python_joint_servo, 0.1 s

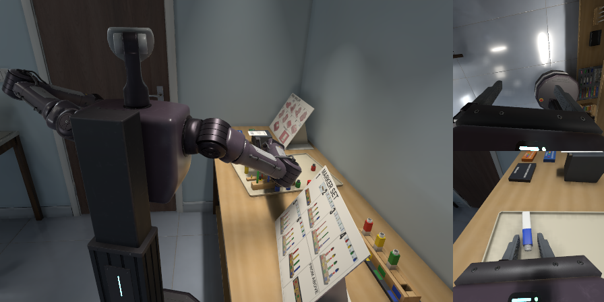R joints 35 52 -39 77 -39 -4 -127, 662 -298 24, 66 40 -64, 52 -86 0, 36. L joints -34 116 18 114 -64 12 128, 405 381 93, 0 0 -100, 0 -100 0, 110. Torso joints 672. Base. Camera -693 -390 706, 90 15 -41, 17 -98 2
right.servo_j([0.602, 0.911, -0.686, 1.343, -0.676, -0.065, -2.211])
right.gripper.move(0.036)
left.servo_j([-0.597, 2.018, 0.314, 1.989, -1.121, 0.204, 2.237])
left.gripper.move(0.110)
torso.move(0.672)
base.move(0.000, 0.000, 0.000)

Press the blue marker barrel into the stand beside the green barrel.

right.servo_j([0.601, 0.908, -0.688, 1.339, -0.672, -0.064, -2.213])
